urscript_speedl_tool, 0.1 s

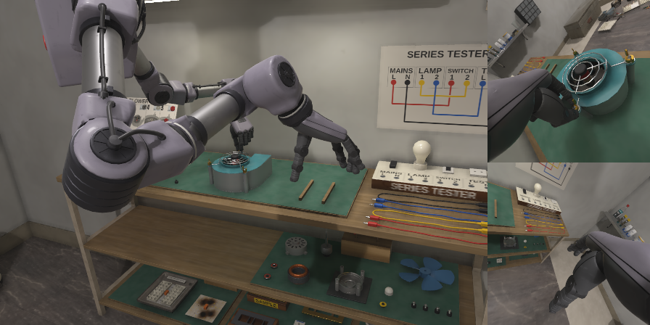R 131 332 731, 0 100 0, 94 0 33, 96, tips 15 -12 123, 26 105 124, 5 106 125, -16 106 122, -40 102 103. L -57 556 1485, 0 100 2, -50 -1 87, 2, tips 19 -35 125, 22 -60 126, 5 -44 67, -12 -41 60, -27 -39 54. Base. Camera 667, -3 38 92, 100 8 0

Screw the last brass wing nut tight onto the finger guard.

speedl(in_tool([0.000, 0.000, 0.000, 0.00, 0.00, 0.00]), a=5) # right
rq_move(0) # right
set_thumb([0.000, 0.000, 0.000]) # right
set_index([0.000, 0.000, 0.000]) # right
set_middle([0.000, 0.000, 0.000]) # right
set_ring([0.000, 0.000, 0.000]) # right
set_little([0.000, 0.000, 0.000]) # right
speedl(in_tool([0.002, -0.008, -0.011, 0.04, -0.01, 0.49]), a=5) # left
rq_move(255) # left
set_thumb([0.000, 0.000, 0.000]) # left
set_index([0.001, -0.012, 0.004]) # left
set_middle([0.000, 0.011, 0.009]) # left
set_ring([0.000, 0.009, 0.011]) # left
set_little([0.000, 0.000, 0.000]) # left
set_base([0.000, 0.000, 0.00])
